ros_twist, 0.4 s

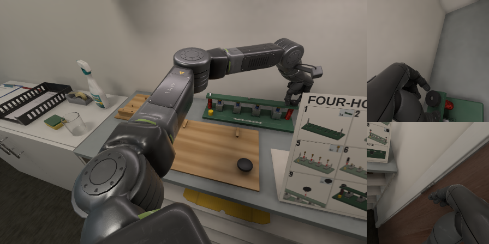R 348 -362 312, 0 0 -100, 100 0 0, 96, tips 15 -12 123, 21 106 124, 4 106 125, -13 107 122, -28 104 102. L 676 355 105, 0 0 -100, -99 16 0, 25, tips 15 -19 125, 15 -75 126, 7 -44 75, -10 -40 66, -22 -39 60. Base. Head 62 39. Camera 74 77 491, 31 69 -66, 88 -47 -7

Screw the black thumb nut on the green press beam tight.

right_twist: {linear: {x: 0.000, y: -0.003, z: -0.001}, angular: {x: 0.00, y: 0.00, z: 0.00}}
right_gripper: {position: 0.096}
right_thumb: {thumb_x: 0.000, thumb_y: 0.000, thumb_z: 0.000}
right_index: {index_x: 0.000, index_y: 0.000, index_z: 0.000}
right_middle: {middle_x: 0.000, middle_y: 0.000, middle_z: 0.000}
right_ring: {ring_x: 0.000, ring_y: 0.000, ring_z: 0.000}
right_little: {little_x: 0.000, little_y: 0.000, little_z: 0.000}
left_twist: {linear: {x: 0.000, y: -0.002, z: 0.000}, angular: {x: 0.00, y: 0.00, z: 0.72}}
left_gripper: {position: 0.026}
left_thumb: {thumb_x: 0.000, thumb_y: 0.000, thumb_z: 0.000}
left_index: {index_x: 0.000, index_y: 0.000, index_z: 0.000}
left_middle: {middle_x: 0.000, middle_y: 0.000, middle_z: 0.000}
left_ring: {ring_x: 0.000, ring_y: 0.000, ring_z: 0.000}
left_little: {little_x: 0.000, little_y: 0.000, little_z: 0.000}
cmd_vel: {linear: {x: 0.000, y: 0.000}, angular: {z: 0.000}}
head: {pan: 0.00, tilt: 0.00}
